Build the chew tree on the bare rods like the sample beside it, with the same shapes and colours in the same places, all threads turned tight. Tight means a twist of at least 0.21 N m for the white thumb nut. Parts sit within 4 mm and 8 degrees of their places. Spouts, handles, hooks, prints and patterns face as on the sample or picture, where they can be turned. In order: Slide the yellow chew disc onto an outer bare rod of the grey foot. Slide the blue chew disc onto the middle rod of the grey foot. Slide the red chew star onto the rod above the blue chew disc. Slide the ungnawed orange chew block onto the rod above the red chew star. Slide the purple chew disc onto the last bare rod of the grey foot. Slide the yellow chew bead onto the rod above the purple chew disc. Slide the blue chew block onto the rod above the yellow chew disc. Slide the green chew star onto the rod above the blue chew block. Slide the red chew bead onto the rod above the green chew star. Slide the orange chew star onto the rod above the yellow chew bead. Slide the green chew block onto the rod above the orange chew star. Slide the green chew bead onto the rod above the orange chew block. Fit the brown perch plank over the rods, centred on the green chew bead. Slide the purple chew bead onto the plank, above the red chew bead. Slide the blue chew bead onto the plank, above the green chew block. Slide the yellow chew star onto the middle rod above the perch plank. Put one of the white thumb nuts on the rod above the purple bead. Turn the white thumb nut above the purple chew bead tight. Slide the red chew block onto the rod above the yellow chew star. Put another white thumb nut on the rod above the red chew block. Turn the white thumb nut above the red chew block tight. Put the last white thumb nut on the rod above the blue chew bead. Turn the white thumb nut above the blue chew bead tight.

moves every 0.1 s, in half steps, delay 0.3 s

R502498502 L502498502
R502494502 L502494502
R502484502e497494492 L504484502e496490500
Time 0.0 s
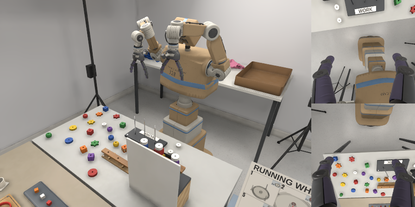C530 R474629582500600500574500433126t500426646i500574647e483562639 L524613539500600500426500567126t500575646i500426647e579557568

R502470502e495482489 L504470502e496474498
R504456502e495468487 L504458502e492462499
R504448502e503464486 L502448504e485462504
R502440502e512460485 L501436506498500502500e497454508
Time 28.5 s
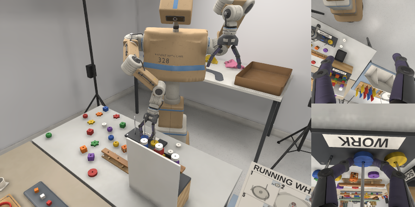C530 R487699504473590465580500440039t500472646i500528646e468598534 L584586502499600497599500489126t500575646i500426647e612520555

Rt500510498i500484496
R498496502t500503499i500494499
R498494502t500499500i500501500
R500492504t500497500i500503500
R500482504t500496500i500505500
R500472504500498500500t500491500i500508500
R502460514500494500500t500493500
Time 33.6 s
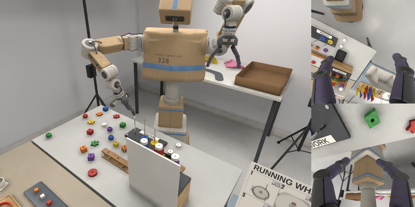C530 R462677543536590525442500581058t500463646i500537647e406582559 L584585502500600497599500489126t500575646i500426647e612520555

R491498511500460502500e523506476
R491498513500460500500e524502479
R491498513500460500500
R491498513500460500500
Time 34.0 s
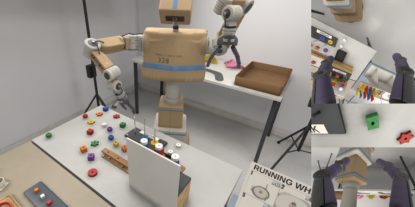C530 R460677545527590535421500561058t500463646i500537647e411581554 L584585502500600497599500489126t500575646i500426647e612520555

R488500515500458502500
R489498513500460502500
R491498513500460500500
R490498515500460500500
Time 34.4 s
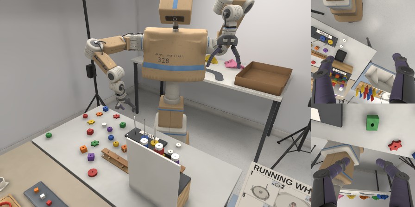C530 R457677548515590541406500533058t500463646i500537647e417580549 L584585502500600497599500489126t500575646i500426647e612520555

R490500515500462500500
R493498509500476500500
hold
R500498502
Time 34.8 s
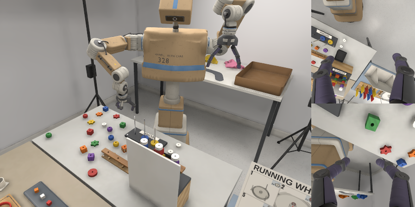C530 R455678550504590544400500509058t500463646i500537647e420579546 L584585502500600497599500489126t500575646i500426647e612520555

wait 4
R504498502
hold
hold
hold
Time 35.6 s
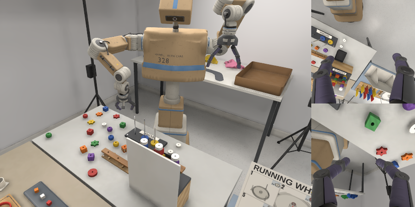C530 R454678551500590544400500498058t500463646i500537647e422578545 L584585502500600497599500489126t500575646i500426647e612520555

R495498510500484502500
R488498515500466502500
R486500517500458500500
R486502517500458500500
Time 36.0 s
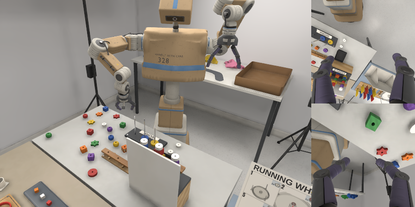C530 R453678551498590544400500495058t500463646i500537647e422578544 L584585502500600497599500489126t500575646i500426647e612520555

R486502519500460500500
R484502518500458500500
R484502518500460500500e521496490
R484504520500460500500e519496490
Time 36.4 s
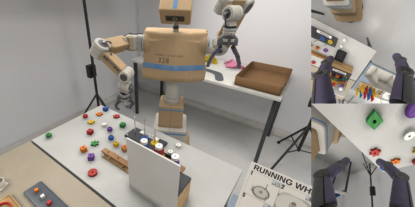C530 R450679554485590541406500466058t500463646i500537647e426578542 L584585502500600497599500489126t500575646i500426647e612520555

R482506520500460500500
R480508522500458500500
R480510522500460502500
R477512524500460500500
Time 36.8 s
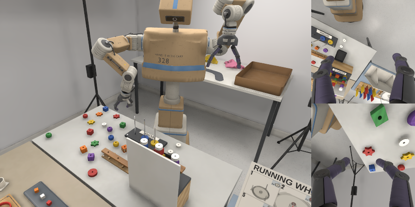C530 R446680558474590535420500441058t500463646i500537647e429577541 L584585502500600497599500489126t500575646i500426647e612520555

R475514527500460500500
R471520529500460500500
R470526531500460500500
R471534529500460500500e494552503
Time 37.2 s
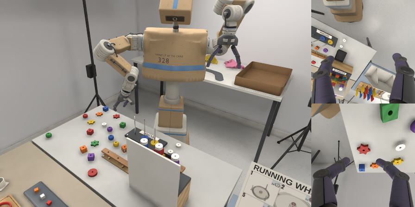C530 R441683562465590527440500420058t500463646i500537647e431580539 L584585502500600497599500489126t500575646i500426647e612520555

R477536524498466500500e495556506
R486536517498472500500e504552504
R495522510
R500506504
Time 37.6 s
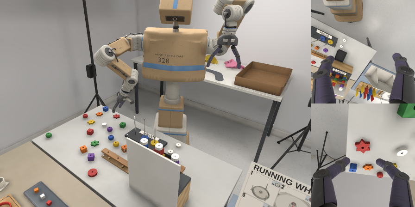C530 R436689567460590518461501408058t500463646i500537647e431586539 L584585502500600497599500489126t500575646i500426647e612520555

R502498502500500500500
hold
R500500502t500505500i500495500
R500510500
R500522500t500505500i500495500
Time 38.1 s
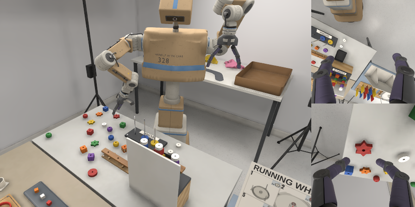C530 R434693568458590513470500405058t500463646i500537647e432593540 L584585502500600497599500489126t500575646i500426647e612520555

R502530502t500504499i500494499
R500530502t500501500i500499500
R500526502
R502522502i500501500
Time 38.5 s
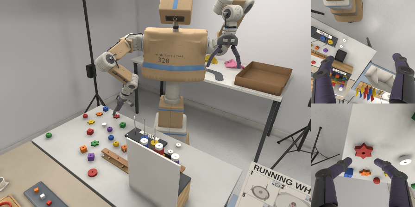C530 R434696568458590513470500405048t500468646i500532647e432595540 L584585502500600497599500489126t500575646i500426647e612520555

R502512502
hold
hold
Rt500506500i500495500
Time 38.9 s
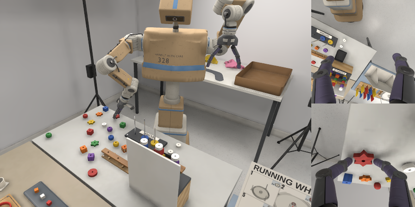C530 R434702568458590513470500405046t500468646i500531647e432600541 L584585502500600497599500489126t500575646i500426647e612520555

Rt500502500i500497500
Rt500507499i500489498
Rt500513497i500481495
Rt500515496i500479494
Rt500514496i500482494
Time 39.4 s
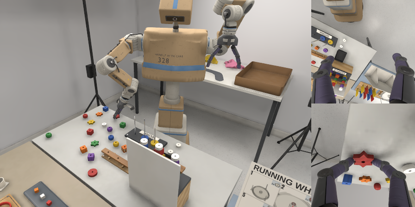C530 R434702568458590513470500405040t500471646i500528646e432601541 L584585502500600497599500489126t500575646i500426647e612520555

R502492500t500514496i500482494
R502468498500502500500
R506442497500506500500
R509430491500520500500i500481494
R514432485500534502500
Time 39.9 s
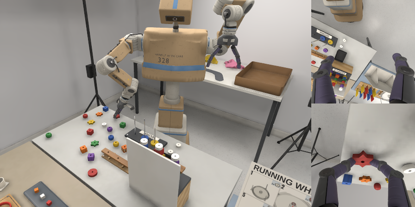C530 R434702568458590513470500405029t500476645i500522645e432600541 L584585502500600497599500489126t500575646i500426647e612520555

R516440480500540502500
R518446478500542500500
R518456480500542500500
R518462480502542500500
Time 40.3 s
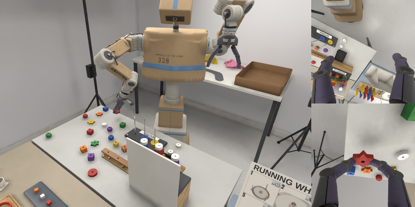C530 R437688565461590519455500411029t500476645i500522646e429586540 L584585502500600497599500489126t500575646i500426647e612520555

R516468480502540500500
R516472480500540500500
R514474481500540500500
R514478483500540500500
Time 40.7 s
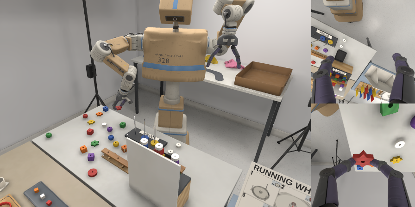C530 R440680561468590530431500428029t500476645i500522646e425579543 L584585502500600497599500489126t500575646i500426647e612520555

R514480483500542500500
R514482485500542500500e489488509
R512482485500542500500
R512482485500540500500
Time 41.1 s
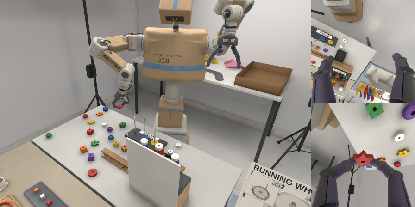C530 R443676557477590537415500447029t500476645i500522646e423577544 L584585502500600497599500489126t500575646i500426647e612520555

R514484485500540500500
R513486487500540500500
R511486487500540500500
R511486489500540500500
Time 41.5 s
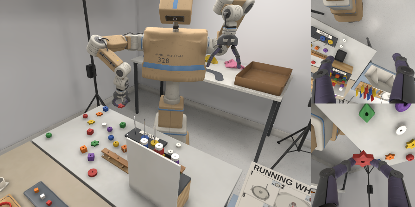C530 R446672553490590543403500477029t500476645i500522646e419574547 L584585502500600497599500489126t500575646i500426647e612520555

R511488489500540500500
R511488489500540500500
R511488489500540500500
R511488489500542500500
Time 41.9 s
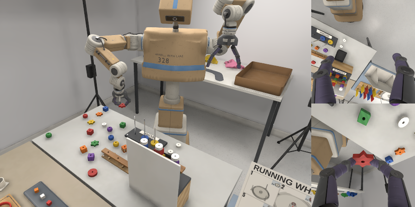C530 R449670550503590544400500506029t500476645i500522646e415575550 L584585502500600497599500489126t500575646i500426647e612520555

R509490489500542500500
R509490489498540500500
R511490491498540500500
R513488491500540500500
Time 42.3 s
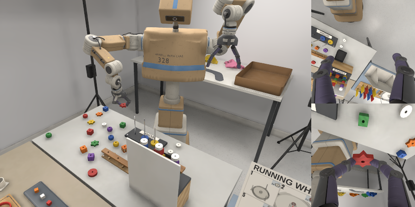C530 R451668548514590542405500531029t500476645i500522646e412575553 L584585502500600497599500489126t500575646i500426647e612520555

R511488491500540500500
R511490489500540500500
R511492491500540500500
R511490491500540500500e483498522
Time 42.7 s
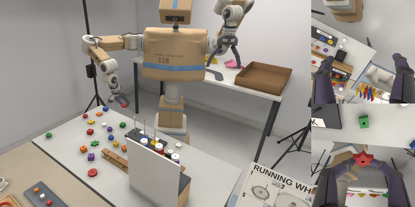C530 R453667545525590536418500557029t500476645i500522646e407577558 L584585502500600497599500489126t500575646i500426647e612520555

R511490491500540500500e483498522
R511490491500542500500
R511490493500542500500
R511490491498540500500
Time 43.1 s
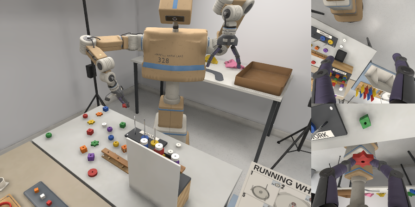C530 R455665542534590528437500578029t500476645i500522646e403578564 L584585502500600497599500489126t500575646i500426647e612520555

R511490491500540500500
R513490491500540500500
R513492493500540500500
R513490491498540500500
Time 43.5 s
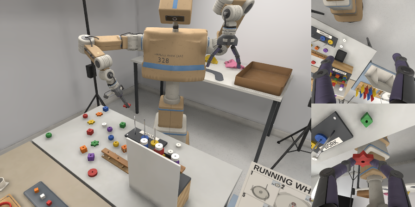C530 R457663540541590515466500594029t500476645i500522646e398579571 L584585502500600497599500489126t500575646i500426647e612520555

R513490491500542500500
R513490491500540500500
R513490491500540500500
R513490491500542500500
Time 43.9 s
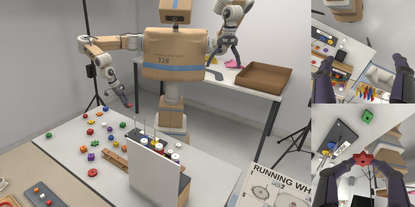C530 R459662537544590504491500600029t500476645i500522646e396580575 L584585502500600497599500489126t500575646i500426647e612520555

R513490491500542500500
R513490491498540500500
R515490490498540500500
R515490490500540500500e505492489
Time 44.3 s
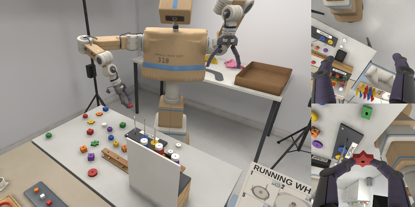C530 R462661535543590490523500597029t500476645i500522646e395581578 L584585502500600497599500489126t500575646i500426647e612520555

R515490490500540500500
R515490490500540500500
R515490490500540500500
R515490490500540500500
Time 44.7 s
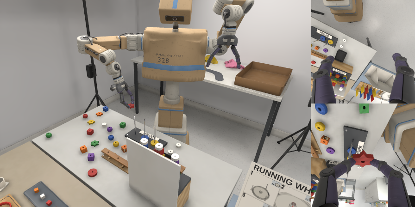C530 R464659532538590478550500587029t500476645i500522646e395580577 L584585502500600497599500489126t500575646i500426647e612520555

R515490490500540500500
R517490490500542500500
R517490488500542500500
R518490486500540500500e547470441
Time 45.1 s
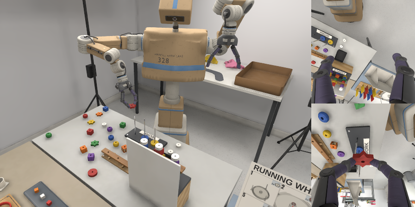C530 R466658529530590468572500569029t500476645i500522646e398579570 L584585502500600497599500489126t500575646i500426647e612520555

R518490486500542500500e557464436
R517488488500540502500e561470436
R513490493500526500500e545482459
hold
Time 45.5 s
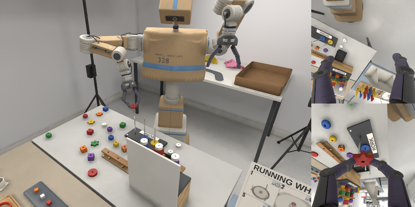C530 R469657526522590462587500549029t500476645i500522646e404576562 L584585502500600497599500489126t500575646i500426647e611520555

hold
hold
R500498502
R502496500500502500500 L502498502
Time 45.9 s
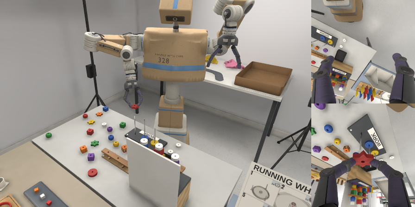C530 R471655524514590458595500532029t500476645i500522646e413571553 L584585502500600497599500489126t500575646i500426647e612520555

R509494495500516500500
R515490488500532500500
R520490484500540502500e586456449
R522488482500540502500e595450456
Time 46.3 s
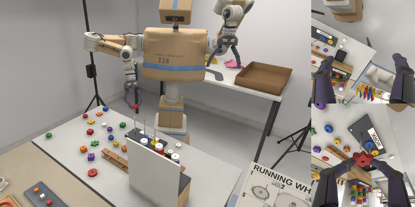C530 R471655524513590458595500530029t500476645i500522646e415570552 L584585502500600497599500489126t500575646i500426647e611520555

R524488479500542500500e592450466
R524488479500542500500e589454475
R525488477500540500500e582466483
R527490475500540500500e576478486
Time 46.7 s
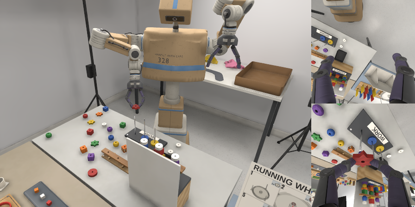C530 R475654520501590456600500504029t500476645i500522646e432561543 L584585502500600497599500489126t500575646i500426647e612520555

R529494471500542500500e580484489
R532500465498542500500e580490489
R534510461498540500500e576510486
R536520462500540500500
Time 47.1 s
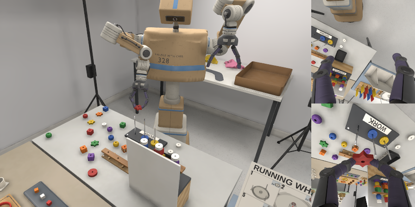C530 R479652514489590458597500475029t500476645i500522646e449555540 L584585502500600497599500489126t500575646i500426647e611520555

R527530471500534500500
R516532482498526500500
R507524493498516500500
hold
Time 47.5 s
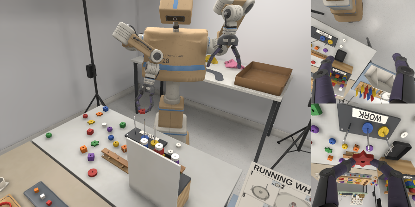C530 R486655506477590463586501448029t500476645i500522646e464559537 L584585502500600497599500489126t500575646i500426647e612520555

hold
hold
hold
hold
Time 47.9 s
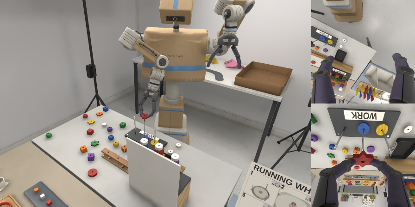C530 R488659504473590465580501440029t500476645i500522646e467562536 L584585502500600497599500489126t500575646i500426647e612520555

R496496502
hold
hold
hold
R498514502
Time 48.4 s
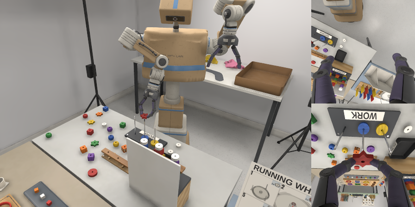C530 R487659504473590465580500440029t500476645i500522646e466562536 L584585502499600497599500489126t500575646i500426647e612520555

R500532502500500498500
R500552502
R498568502
R498588504
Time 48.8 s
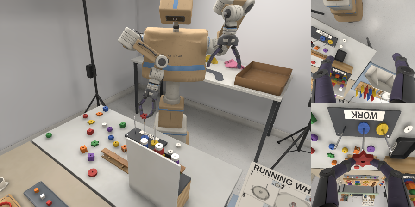C530 R487661504473590465580500440029t500476645i500522646e467565535 L584585502500600497599500489126t500575646i500426647e612520555

R500600504
R500602504e505594494
R500596502e496604502
R498566502e492576503
